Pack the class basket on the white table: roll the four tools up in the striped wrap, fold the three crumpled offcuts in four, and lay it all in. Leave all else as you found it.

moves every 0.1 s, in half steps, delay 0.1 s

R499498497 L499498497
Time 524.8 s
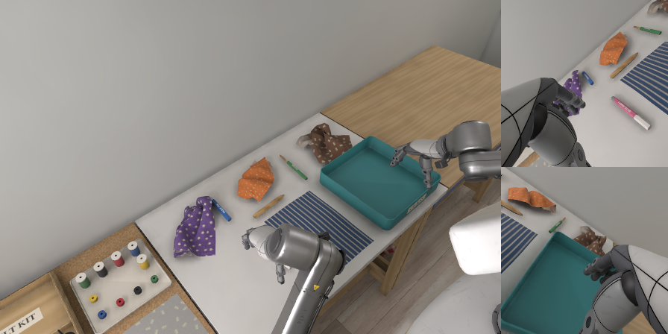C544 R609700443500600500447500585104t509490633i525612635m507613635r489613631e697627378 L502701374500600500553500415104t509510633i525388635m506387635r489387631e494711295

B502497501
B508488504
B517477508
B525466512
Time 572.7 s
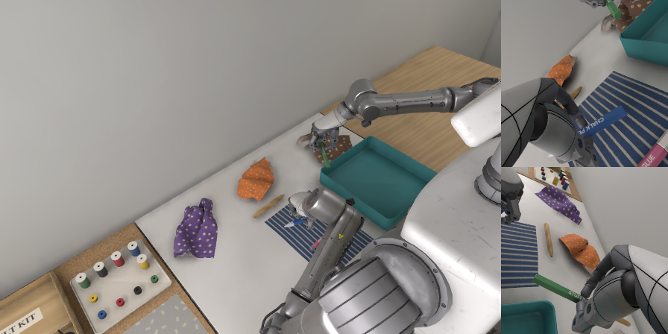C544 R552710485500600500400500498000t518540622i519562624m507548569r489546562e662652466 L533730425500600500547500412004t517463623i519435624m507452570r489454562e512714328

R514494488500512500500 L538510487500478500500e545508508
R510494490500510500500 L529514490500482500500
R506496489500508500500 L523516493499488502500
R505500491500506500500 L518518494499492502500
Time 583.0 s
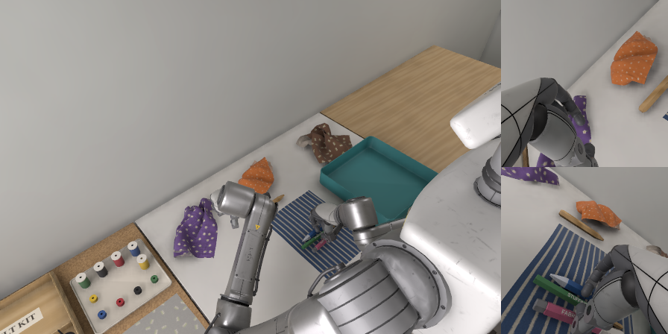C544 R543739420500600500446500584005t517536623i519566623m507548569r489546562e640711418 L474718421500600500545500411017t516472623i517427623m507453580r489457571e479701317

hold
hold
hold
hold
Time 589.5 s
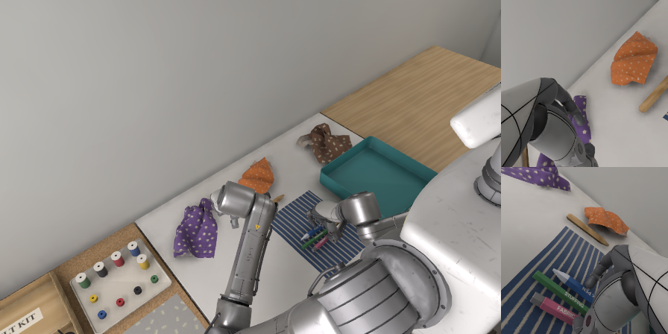C544 R543739421501600500436500577028t515520622i517581623m507547580r489544571e643708423 L474718421500600500545500411017t516472623i517427623m507453580r489457571e479701317

R504500498
hold
R502498497
hold
hold
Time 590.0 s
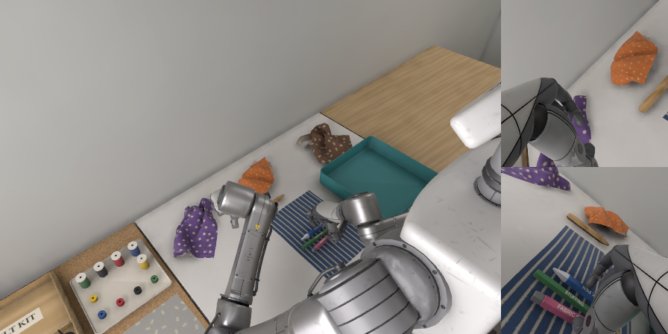C544 R544739421501600500436500577028t515520622i517581623m507547580r489544571e643708423 L474718421500600500545500411017t516472623i517427623m507453580r489457571e479701317

hold
hold
R500498503498500499500
R498496506494500495500
R493492512486500489500
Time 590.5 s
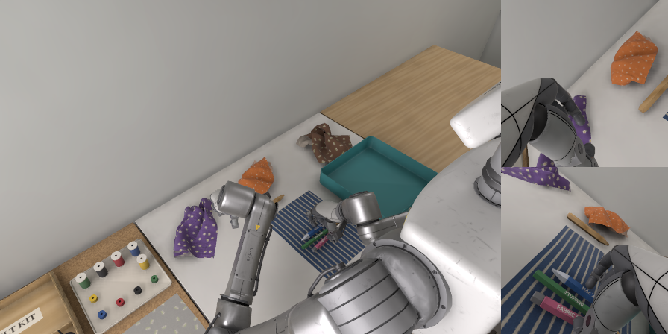C544 R543738421503600496436505577028t515520622i517581623m507547580r489544571e642708423 L474718421500600500545500411017t516472623i517427623m507453580r489457571e479701317

R489488517480500484500
R488488518476500481500
R490492515476500481500
R494498511482500484500
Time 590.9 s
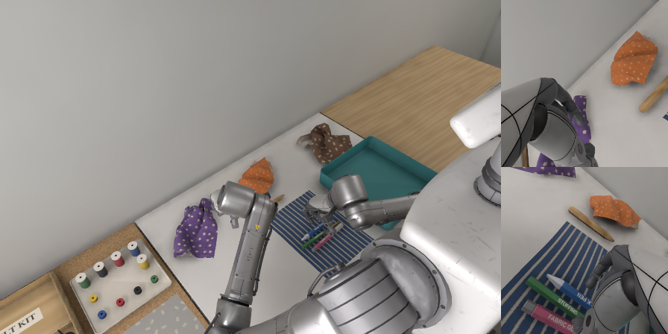C544 R542737425516597480439526575028t515520622i517581623m507547580r489544571e634707427 L474718421500600500545500411017t516472623i517427623m507453580r489457571e479701317

R497504508489500488500
R499510502491500493500
R501512498494500495500e495496506
R505508494497500498500
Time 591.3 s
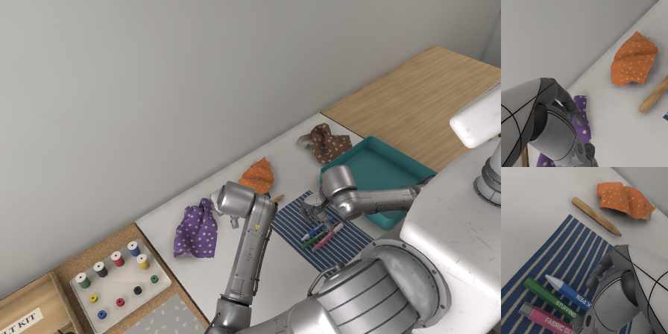C544 R541739425522594474440534573028t515520622i517581623m507547580r489544571e631707428 L474718421500600500545500411017t516472623i517427623m507453580r489457571e479701317

R508502493
R509500489
R509498489
R509498489
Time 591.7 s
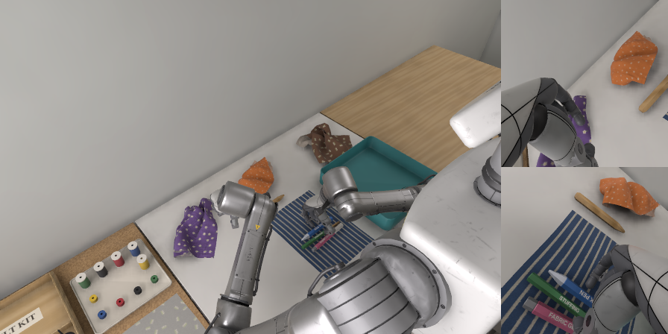C544 R543739423522594474440534573028t515520622i517581623m507547580r489544571e632707428 L474718421500600500545500411017t516472623i517427623m507453580r489457571e479701317

R510500490
R509500489
R509498489
R506498492
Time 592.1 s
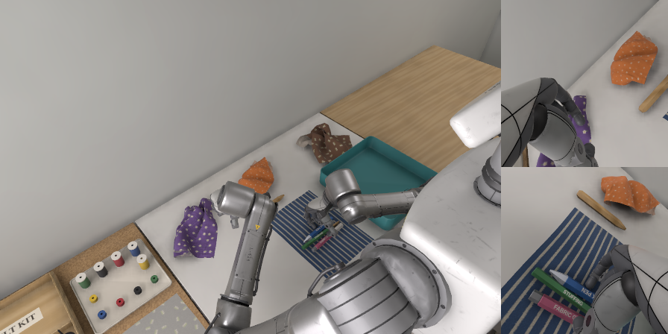C544 R544739421521594474440534573028t515520622i517581623m507547580r489544571e633707427 L474718421500600500545500411017t516472623i517427623m507453580r489457571e479701317

R504498495
R502500497
hold
hold
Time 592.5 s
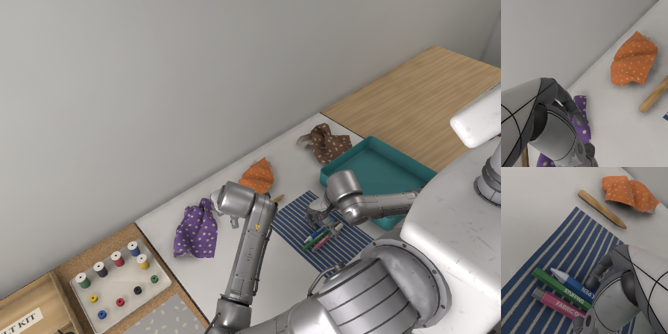C544 R545739420522594474440534573028t515520622i517581623m507547580r489544571e634708426 L474718421500600500545500411017t516472623i517427623m507453580r489457571e479701317

hold
R501498498e496486528
Re497460569
Re494438592
Re489426598
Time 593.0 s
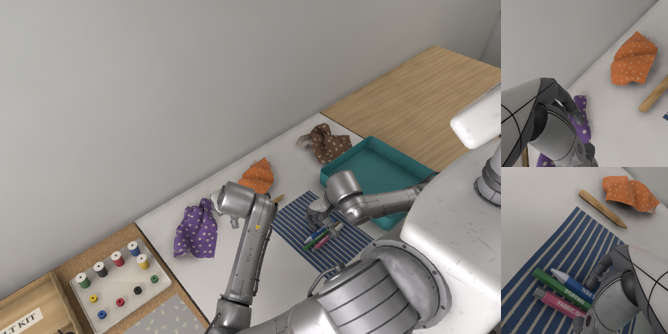C544 R545739420522594475440533573028t515520622i517581623m507547580r489544571e633701438 L474718421500600500545500411017t516472623i517427623m507453580r489457571e479701317

Re481420595
Re474416587
Re469412580
Re463408573
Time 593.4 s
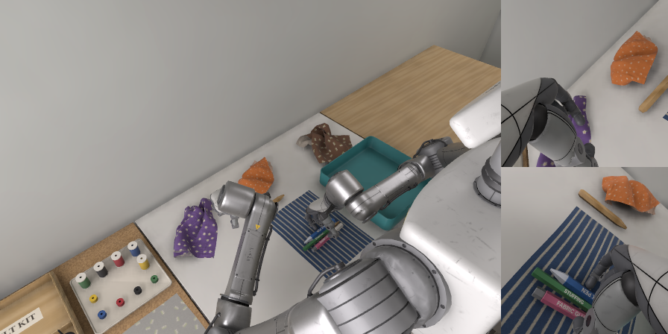C544 R545739420522594475440533573028t515520622i517581623m507547580r489544571e628684456 L474718421500600500545500411017t516472623i517427623m507453580r489457571e479701317

Re456406565
Re452406557
Re446406549
R500496500498500499500e442406541
